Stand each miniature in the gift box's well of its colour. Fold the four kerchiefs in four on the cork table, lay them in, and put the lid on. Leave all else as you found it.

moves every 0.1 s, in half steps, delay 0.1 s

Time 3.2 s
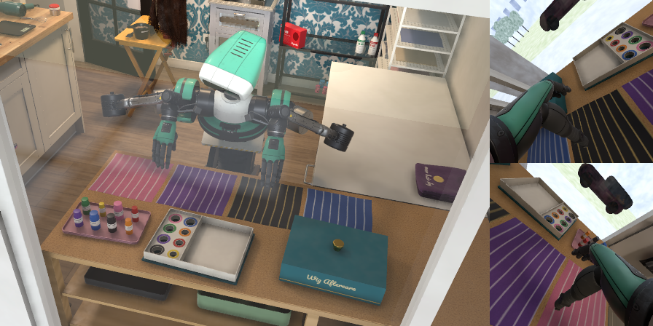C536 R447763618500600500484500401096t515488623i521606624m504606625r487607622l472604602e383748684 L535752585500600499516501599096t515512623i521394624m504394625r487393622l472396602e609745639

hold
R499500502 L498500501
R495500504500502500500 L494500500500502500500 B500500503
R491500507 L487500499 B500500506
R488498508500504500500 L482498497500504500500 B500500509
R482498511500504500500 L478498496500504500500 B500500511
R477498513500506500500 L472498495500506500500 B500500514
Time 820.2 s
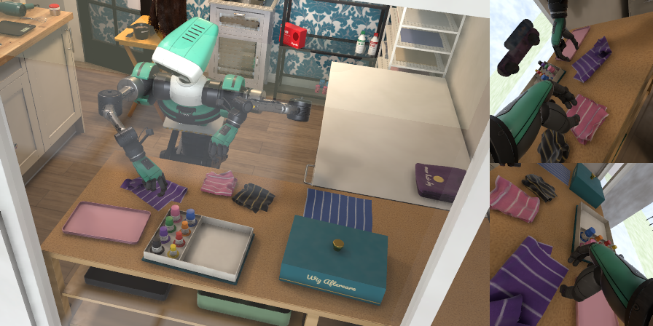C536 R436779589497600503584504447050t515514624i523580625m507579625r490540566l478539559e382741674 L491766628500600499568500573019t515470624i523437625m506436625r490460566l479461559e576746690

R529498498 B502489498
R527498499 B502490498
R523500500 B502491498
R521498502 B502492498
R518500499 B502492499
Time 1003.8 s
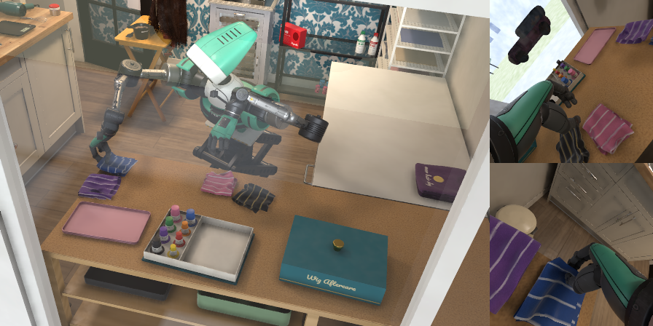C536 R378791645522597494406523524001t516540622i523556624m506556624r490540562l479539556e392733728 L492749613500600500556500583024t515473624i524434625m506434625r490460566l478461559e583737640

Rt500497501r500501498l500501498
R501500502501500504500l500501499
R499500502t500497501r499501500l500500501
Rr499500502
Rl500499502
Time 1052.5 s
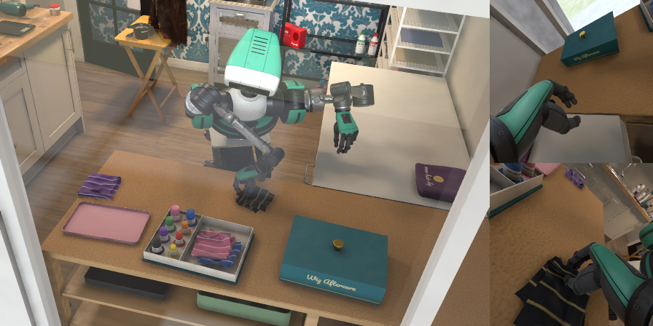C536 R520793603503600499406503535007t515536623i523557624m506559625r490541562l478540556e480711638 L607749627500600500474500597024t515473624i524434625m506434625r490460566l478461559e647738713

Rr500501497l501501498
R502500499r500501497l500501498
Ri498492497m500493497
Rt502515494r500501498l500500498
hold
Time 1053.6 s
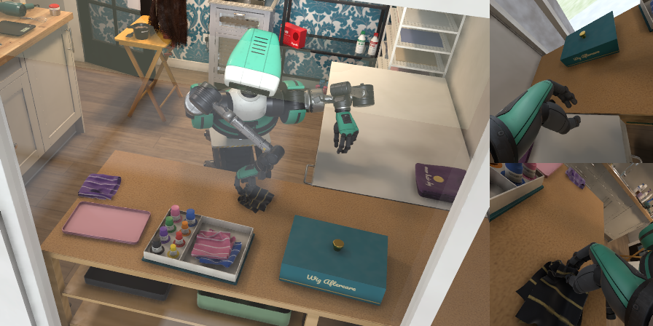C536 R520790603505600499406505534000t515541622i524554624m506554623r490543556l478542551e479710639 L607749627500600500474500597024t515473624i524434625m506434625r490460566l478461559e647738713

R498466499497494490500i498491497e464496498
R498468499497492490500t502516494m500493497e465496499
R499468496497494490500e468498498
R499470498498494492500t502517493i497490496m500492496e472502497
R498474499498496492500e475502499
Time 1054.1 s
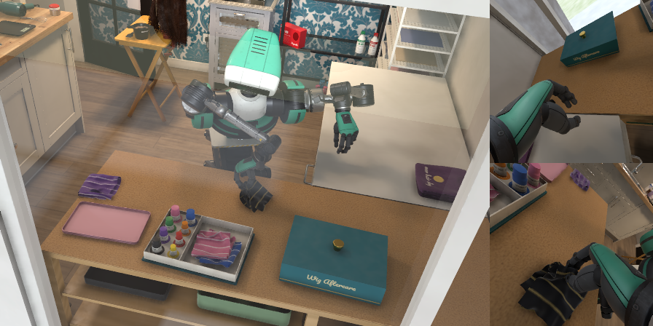C536 R520782603512599496405513529000t515541623i524554625m506554624r490543556l478542551e470708639 L607749627500600500474500597024t515473624i524434625m506434625r490460566l478461559e647738713

R498482499498496494500e482500501
R499486498
R500492500499498498500
hold
hold
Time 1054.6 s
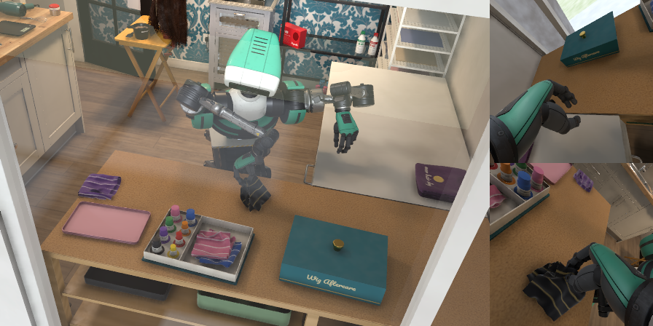C536 R520778602517599496405517526000t515541623i523554625m507554624r490543556l478542551e466708639 L607749627500600500474500597024t515473624i524434625m506434625r490460566l478461559e647738713

hold
R502488499501498502500
R506476498501498504500
R509460495501496504500
R509454493502494506500
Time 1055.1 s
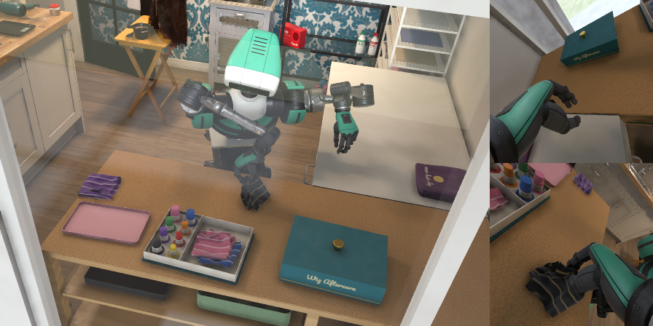C536 R521775602515599496404516525000t515541623i523554625m507554624r490543556l478542551e467708639 L607749627500600500474500597024t515473624i524434625m506434625r490460566l478461559e647738713

R507450490502492508500
R507454488500490508500
R502462485499486504500
R498474484501478502500
R495482483500472500500
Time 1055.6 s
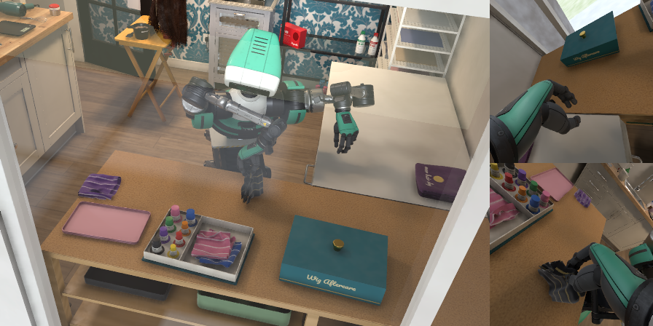C536 R522764599511599498402511516000t515541623i523554625m507554624r490543556l478542551e472706641 L607749627500600500474500597024t515473624i524434625m506434625r490460566l478461559e647738713

R495488483500470500500e493492506
R495490483499470498500
R495490483499470498500
R493492481499470498500
R492494479499468498500
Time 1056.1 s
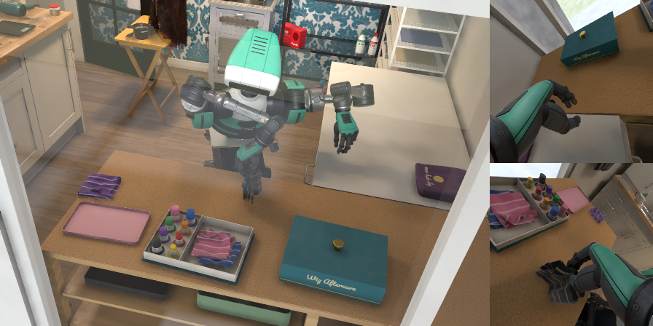C536 R521761595512599502401512490000t516541623i523554625m507553624r490543556l478542551e469705642 L607749627500600500474500597024t515473624i524434625m506434625r490460566l478461559e647738713

R490494478499468498500
R492494479499470498500
R492494479499470498500
R492496479499470498500
R490496478499470498500e480498503
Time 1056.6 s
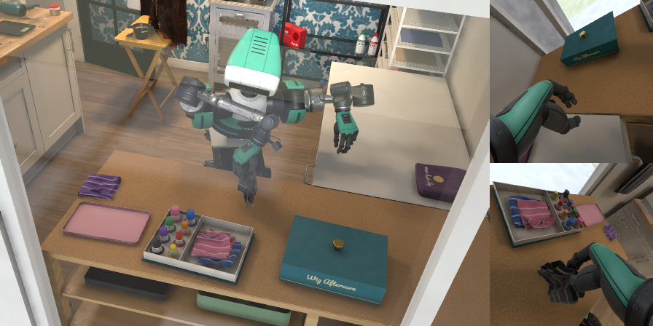C536 R519760589512599505408513464000t516541623i523554625m507553624r490543556l478542551e465705641 L607749627500600500474500597024t515473624i524434625m506434625r490460566l478461559e647738713

R490498478499470498500
R490498478501468498500
R490498478503468497500
R489500476503470497500
R489500476501470498500
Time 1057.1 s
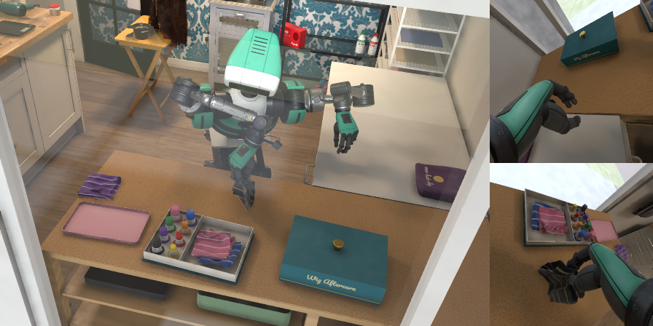C536 R516759584512599510421516441000t516541623i523554625m507553624r490543556l478542551e459706641 L607749627500600500474500597024t515473624i524434625m506434625r490460566l478461559e647738713

R489502476501470498500
R489502476503470497500
R487502477503470497500e481508497
R487502477503470497500e481506499
R488502478501470498500
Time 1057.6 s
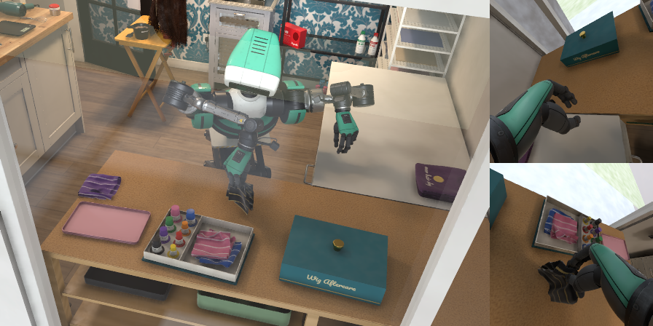C536 R513760578510598516439519423000t516541623i523554625m507553624r490543556l478542551e454709640 L607749627500600500474500597024t515473624i524434625m506434625r490460566l478461559e647738713

R490504478503470497500
R492504477503470497500
R490504480503470497500
R491504482503468495500
R491504484503470495500
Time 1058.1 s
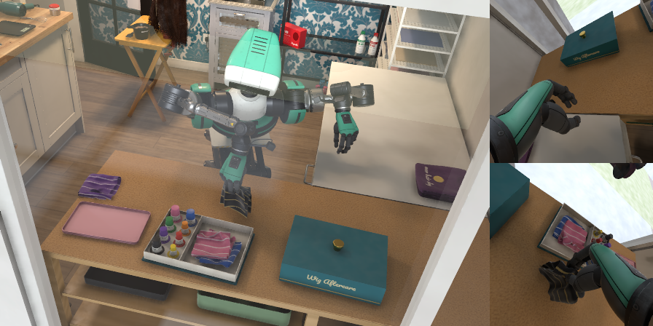C536 R511761573508597522462523410000t516541623i523554625m507553624r490543556l478542551e450712639 L607749627500600500474500597024t515473624i524434625m506434625r490460566l478461559e647738713

R490510480503482497500
R489516476504494499500
R492518477504500499500
R496514485504500499500
R498508494
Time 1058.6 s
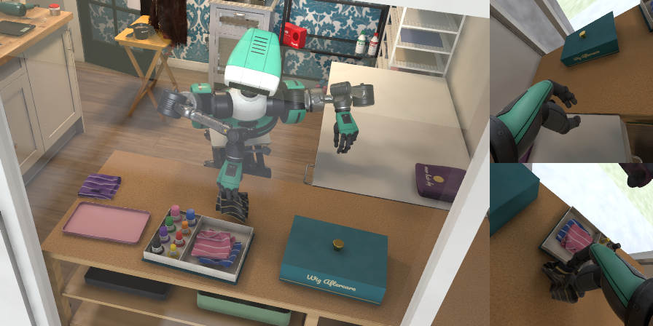C536 R509764567507596526473527408000t516541623i523554625m507553624r490543556l478542551e448716637 L607749627500600500474500597024t515473624i524434625m506434625r490460566l478461559e647738713

hold
hold
hold
hold
hold
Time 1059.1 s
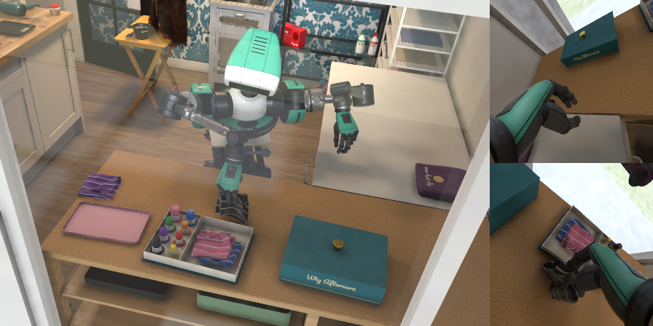C536 R509765567507596526473527408000t516541623i523554625m507553624r490543556l478542551e448717636 L607749627500600500474500597024t515473624i524434625m506434625r490460566l478461559e647738713

hold
hold
hold
hold
hold
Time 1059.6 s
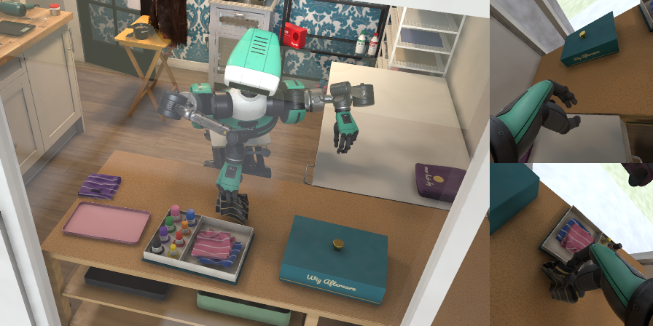C536 R509765567507596526473527408000t516541623i523554625m507553624r490543556l478542551e448717636 L607749627500600500474500597024t515473624i524434625m506434625r490460566l478461559e647738713

hold
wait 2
R497502490502500499500
R494506479504500499500
R490510465508500498500e524510489
R489512460508500498500
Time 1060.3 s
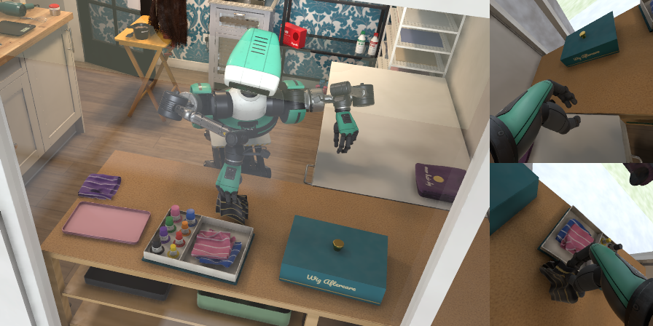C536 R508766565508596528473529408000t516541623i523554625m507553624r490543556l478542551e450718635 L607749627500600500474500597024t515473624i524434625m506434625r490460566l478461559e647738713

R488512456505500496500
R488512456505500496500
R488514456
R488516456
R488518458
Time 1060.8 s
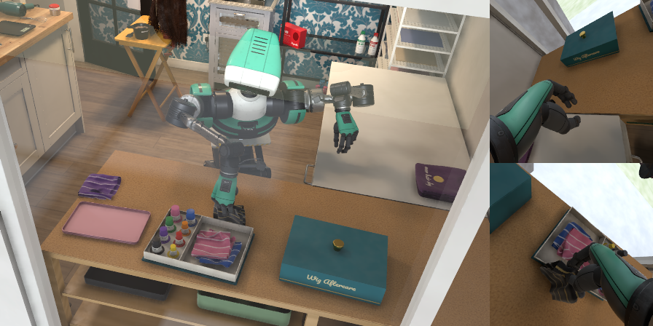C536 R505769555510594533474535410000t516541623i523554625m507553624r490543556l478542551e458723631 L607749627500600500474500597024t515473624i524434625m506434625r490460566l478461559e647738713

R486516458498500501500
R486516458492500502500
R488514458487500504500
R489512460483500507500
R487510460481500507500
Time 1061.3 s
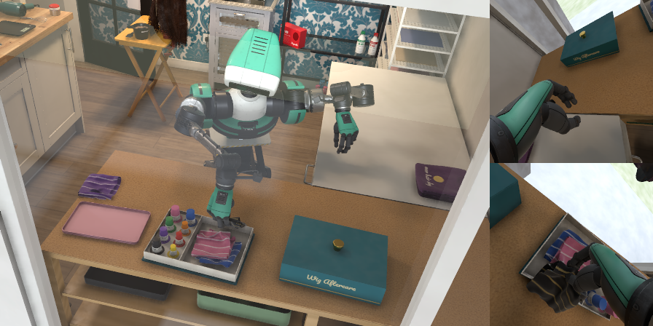C536 R502773544509595530473531409000t516541623i523554625m507553624r490543556l478542551e465729628 L607749627500600500474500597024t515473624i524434625m506434625r490460566l478461559e647738713

R487512460481500505500
R489514460481500505500
R488516458481500505500
R489516460481500505500
R487518462483500505500
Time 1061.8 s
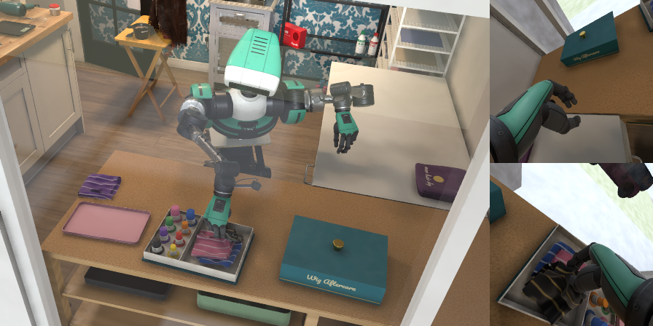C536 R499777533504599515472515405000t516541623i523554625m507553624r490543556l478542551e468733627 L607749627500600500474500597024t515473624i524434625m506434625r490460566l478461559e647738713

R487518462483500505500
R489522461483500505500
R489522461485500504500
R490522465487500504500
R492518471488500503500
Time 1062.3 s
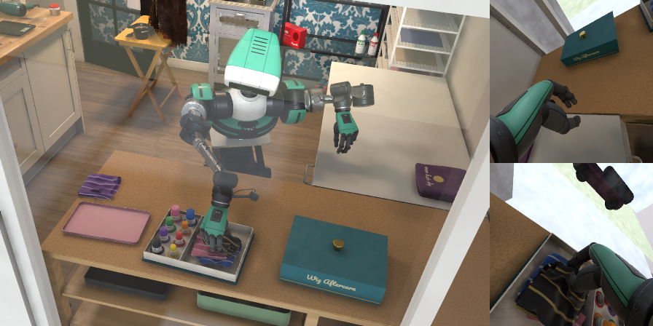C536 R496782523500600501472501404000t516541623i523554625m507553624r490543556l478542551e471738626 L607749627500600500474500597024t515473624i524434625m506434625r490460566l478461559e647738713

R494514479490500503500
R494510485492500502500
hold
hold
R500498500
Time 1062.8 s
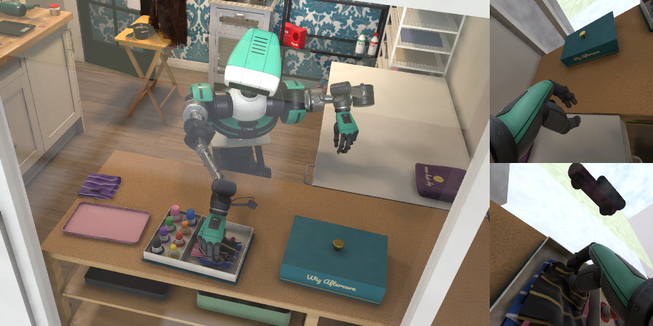C536 R494785517498600494472493404000t516541623i523554625m507553624r490543556l478541551e474742625 L607749627500600500474500597024t515473624i524434625m506434625r490460566l478461559e647738713

hold
hold
hold
R499498498496500501500t502515494i499492497m499494497
R499498496494500502500t500503498i500501499m499502499r500499504l500499501
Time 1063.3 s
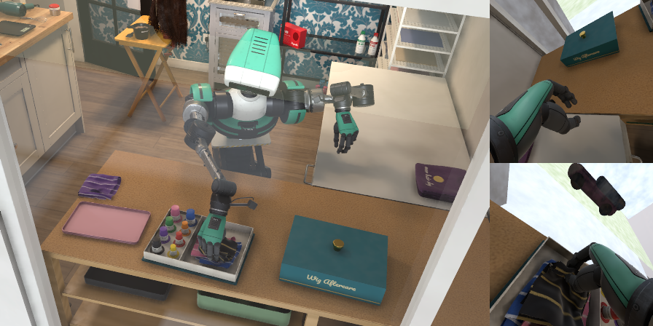C536 R494785517498600493472493404000t516541623i523554625m507553624r490543556l478542551e475743625 L607749627500600500474500597024t515473624i524434625m506434625r490460566l478461559e647738713

R499496496494500502500t500490501i500510500m500511501r500496506l501498506
R499496498494500502500t499485502i500513501m500513502r500498505l500498505
R499496496492500502500t499485502i500512501m500511502
R497498497492500502500t500492501i500506501r500500502l500500502
R499496496494500500500r500500502
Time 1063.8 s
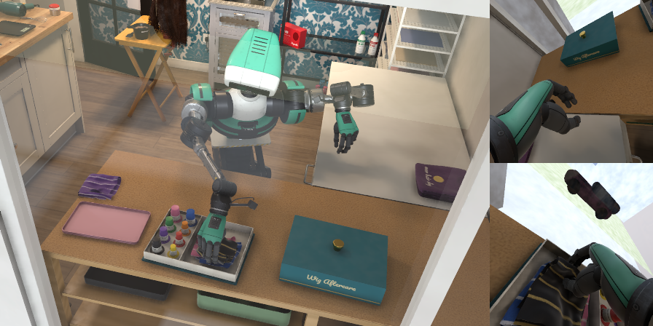C536 R494785516496599488472487405025t515527624i523567625m506567625r490540562l478539556e471741625 L607749627500600500474500597024t515473624i524434625m506434625r490460566l478461559e647738713

R499494496494500502500r500500502l501500502
R499494496492500502500i500499500r500500502
R500498500492500502500r500500502l500500502
R498498501t500501500
Rl500500501
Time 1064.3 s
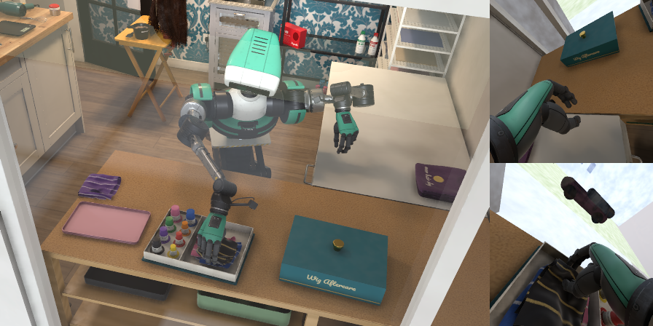C536 R494784515495598482472481406027t515526624i523567626m506568625r490540565l479539559e468739625 L607749627500600500474500597024t515473624i524434625m506434625r490460566l478461559e647738713

hold
hold
R494496502
R487492504
R477488506
R471488506
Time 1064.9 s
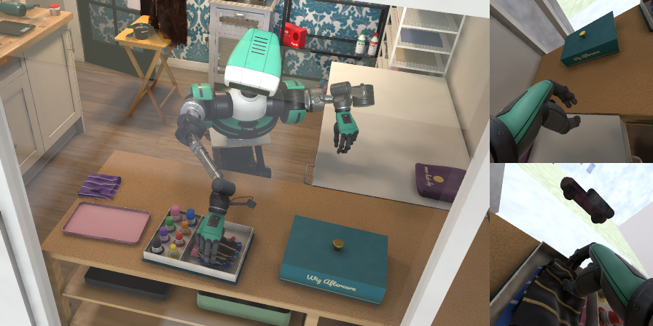C536 R492783515494598482472481406026t515526624i523567626m506568625r490540566l478539560e466738626 L607749627500600500474500597024t515473624i524434625m506434625r490460566l478461559e647738713

R466492505
R466494503
R465498501
R465500501
R465502501
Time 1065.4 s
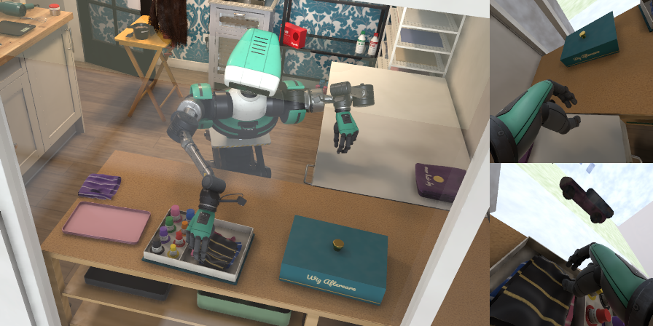C536 R484782516494598482472481406026t515527624i523567626m506568625r490540566l478539560e459736627 L607749627500600500474500597024t515473624i524434625m506434625r490460566l478461559e647738713

R465500501
R474490503
R481478505
R490468507
R494466508
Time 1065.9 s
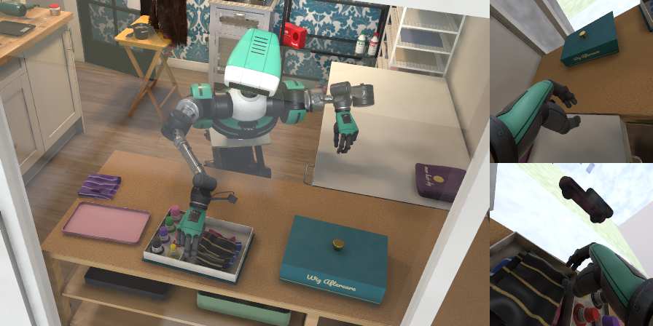C536 R477779517494598482472481406026t515527624i523567626m506568625r490540566l478539560e453735628 L607749627500600500474500597024t515473624i524434625m506434625r490460566l478461559e647738713

R500466508
R503466510
R505464511
R503464512
R503464510
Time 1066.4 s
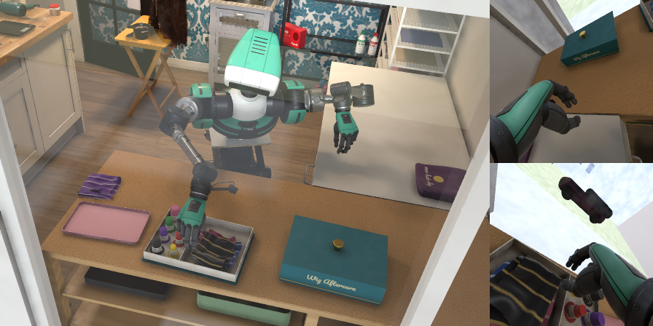C536 R477771519494598482472481406026t515527624i523567626m506568625r490540566l478539560e451731629 L607749627500600500474500597024t515473624i524434625m506434625r490460566l478461559e647738713

R503468510
R505470509
R505472509
R504478507
R502486506
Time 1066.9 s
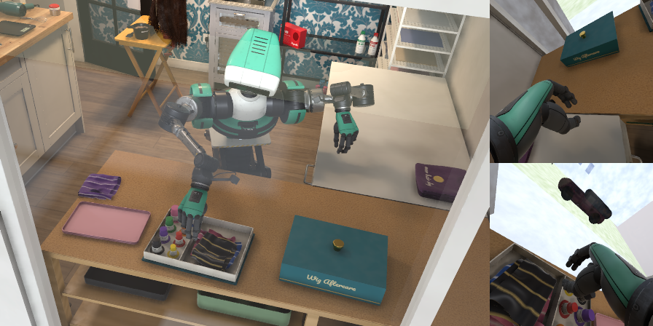C536 R478764521494598482472481406026t515527624i523567626m506568625r490540566l478539560e450728631 L607749627500600500474500597024t515473624i524434625m506434625r490460566l478461559e647738713

R501492502
hold
hold
hold
R500498508503506497500t500494500i500506500m500505500
R500498515507512494500t500489500i500511500m500511500
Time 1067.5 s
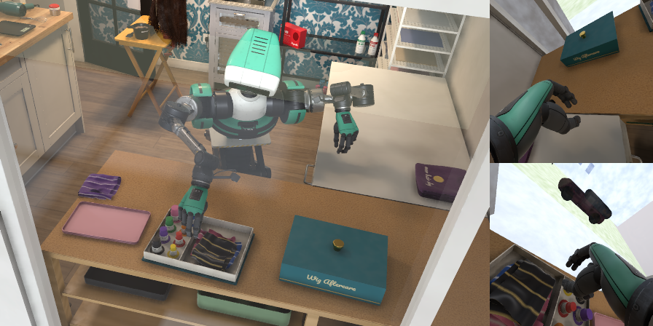C536 R478762521495598482472481406026t515526624i523567626m506568625r490540566l478539560e450727631 L607749627500600500474500597024t515473624i524434625m506434625r490460566l478461559e647738713

R500494521511518489500t500484500i500516500m500515500
R499494525515522487500t500484500i500516500m500516500
R500494529517526485500m500510500
R500496531517526485500
R498496532517526485500
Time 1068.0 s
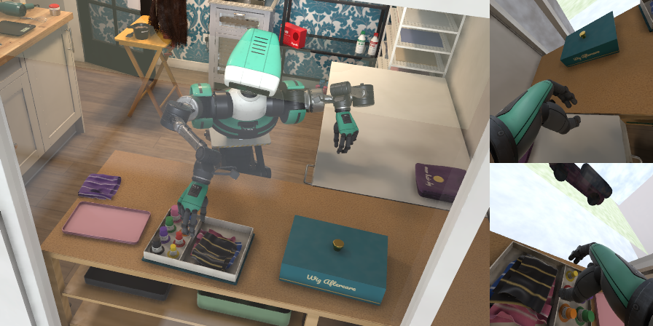C536 R479762528503600493454495411066t515506624i523588626m506588625r490540566l478539560e452726631 L607749627500600500474500597024t515473624i524434625m506434625r490460566l478461559e647738713

R498496530517526487500
R498496530517526487500
R500496531517526485500
R498496530517526485500
R498496530517526485500e512494499
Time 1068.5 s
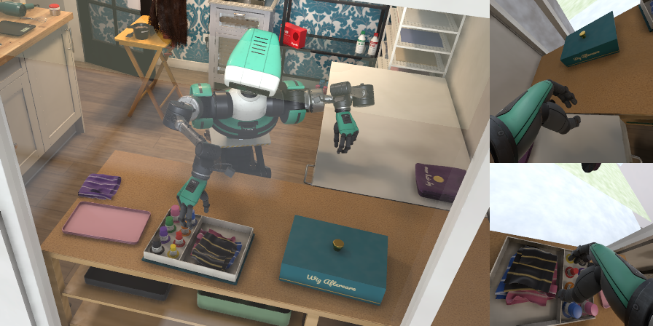C536 R479761536516599505436514424068t515505624i523589626m506588625r490540566l478539560e454725631 L607749627500600500474500597024t515473624i524434625m506434625r490460566l478461559e647738713

R498496532517526487500e511492501
R498496532517526487500
R498496532517526485500
R498498532517526485500
R498498530517524485500
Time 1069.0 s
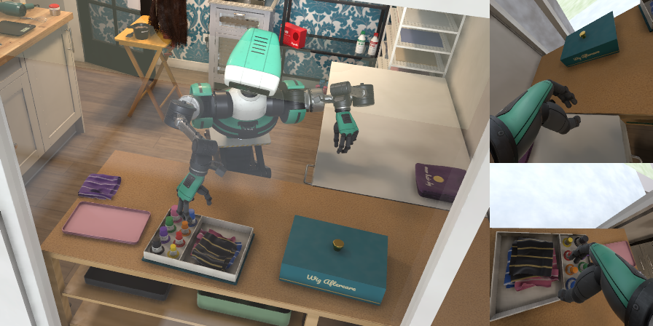C536 R479760544530594513424532444068t515505624i523589626m506588625r490540566l478539560e455724631 L607749627500600500474500597024t515473624i524434625m506434625r490460566l478461559e647738713

R498498532517524485500
R498498530517522487500
R499496525513520488500
R499498519510516491500
R498498515507512494500
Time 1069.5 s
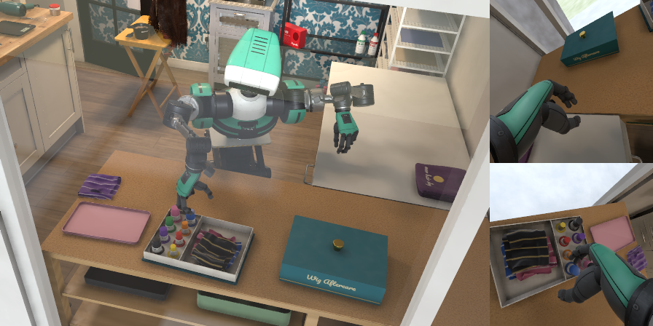C536 R480759551544588518420547464068t515505624i523589626m506588625r490540566l478539560e453725631 L607749627500600500474500597024t515473624i524434625m506434625r490460566l478461559e647738713

R500498508505506496500
hold
hold
R500500500
hold
B500499497
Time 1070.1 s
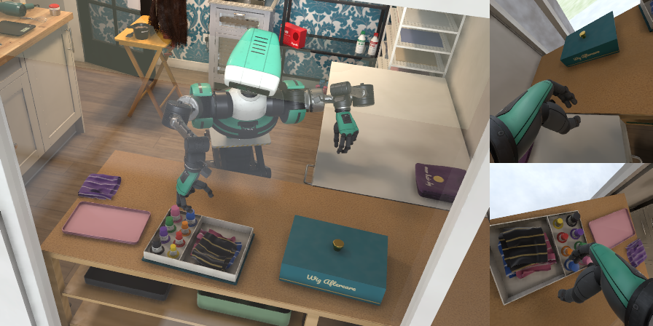C536 R480759552547587519419550469068t515505624i523589626m506588625r490540566l478539560e453725631 L607749627500600500474500597024t515473624i524434625m506434625r490460566l478461559e647738713

B499497488
B498494474
B497490459
B497486447
B496484436
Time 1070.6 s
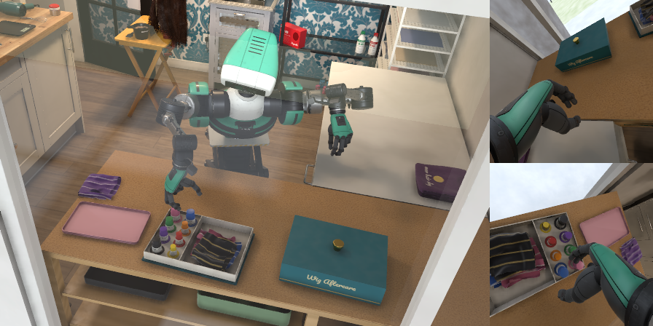C536 R466759555547587516417550474068t515505624i523589626m506588625r490540566l478539560e444725635 L598749621500600500480500598024t515473624i524434625m506434625r490460566l478461559e643738705

B495482427
B494481421
B493480419
B493480419
B494481422
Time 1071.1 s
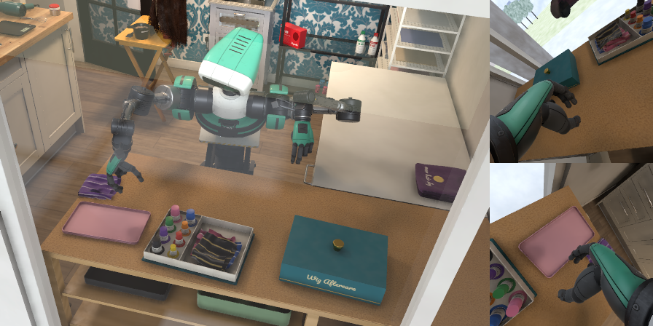C536 R413759574550587503414550495068t515505624i523589626m506588625r490540566l478539560e412725658 L558749606500600500505500600024t515473624i524434625m506434625r490460566l478461559e623738675

B495483427
B495485436
B496487447
B498490461
B499493475
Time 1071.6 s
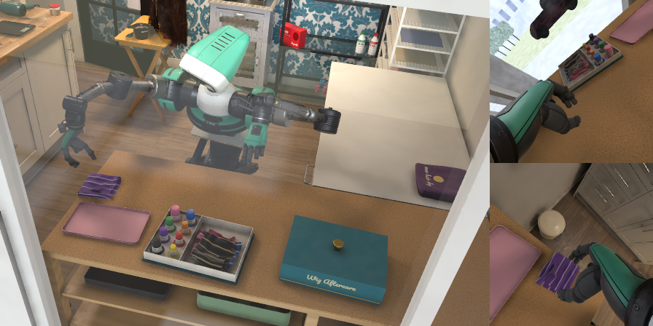C536 R369759605550586491415550516068t515505624i523589626m506588625r490540566l478539560e388725686 L518749601500600500529500596024t515473624i524434625m506434625r490460566l478461559e597738653

B499497489
hold
hold
hold
hold
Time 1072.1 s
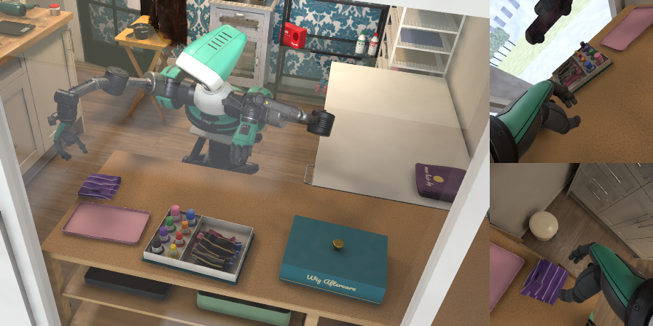C536 R363759612549587489416550519068t515505624i523589626m506588625r490540566l478539560e385725692 L510749602500600500533500594024t515473624i524434625m506434625r490460566l478461559e592738650

hold
hold
R501500502
R501512502499500498500
R499526502499500496500
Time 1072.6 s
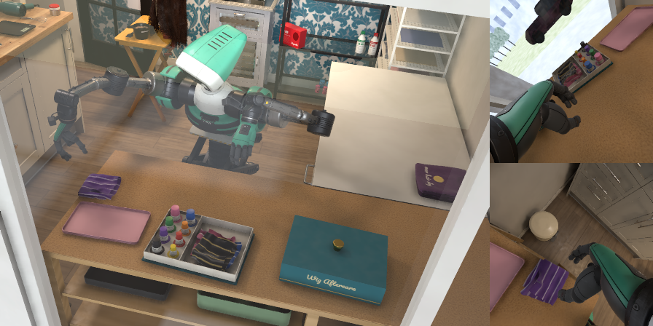C536 R362759612549587489416550519068t515505624i523589626m506588625r490540566l478539560e385725692 L510749602500600500533500594024t515473624i524434625m506434625r490460566l478461559e592738650

R497542503498500494500
R495550505498500492500
R497556505498498492500
R495556505498498492500
R495558505498500492500
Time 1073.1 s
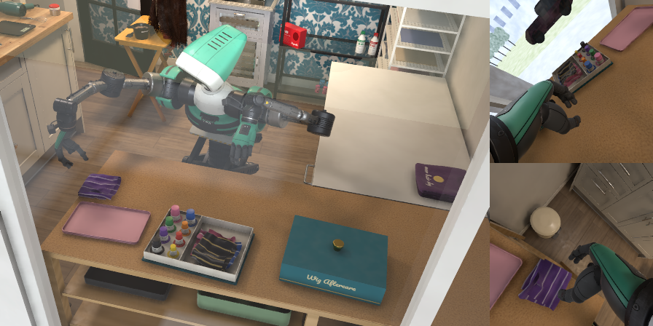C536 R362769612553584488418554518068t515505624i523589626m506588625r490540566l478539560e380730695 L510749602500600500533500594024t515473624i524434625m506434625r490460566l478461559e592738650

R497556505497500490500
R497558505497500490500e484522511
R497558505497500490500
R503556503497500490500
R508556500496500487500
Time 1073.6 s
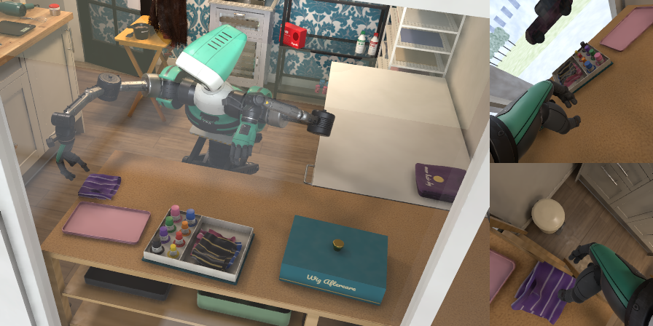C536 R361784613559579487422561517068t515505624i523589626m506588625r490540566l478539560e375736698 L510749602500600500533500594024t515473624i524434625m506434625r490460566l478461559e592737650

R517552495496500485500
R526546495498500486500
R534528495500500492500
R537512492499500496500
R533500493
